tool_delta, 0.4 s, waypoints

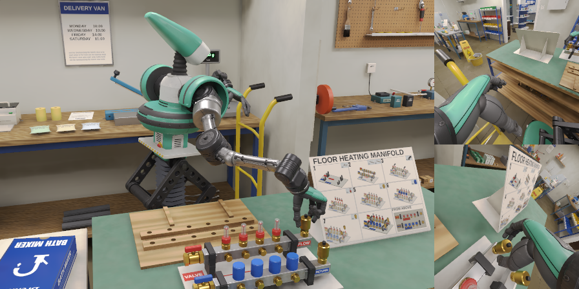R 270 588 1071, 0 100 0, 81 0 58, 41, tips 15 18 125, 24 75 126, 7 75 126, -10 40 65, -22 39 60. L 90 461 1903, -12 84 -52, -96 3 27, 96, tips 15 12 123, 21 -106 124, 4 -106 125, -13 -107 122, -28 -104 102. Base. Camera 724, 0 31 95, 100 -1 0

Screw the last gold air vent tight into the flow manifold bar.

R501500500500500483500t500500500i500500500r500500500l500500500 L500501500 B500500500
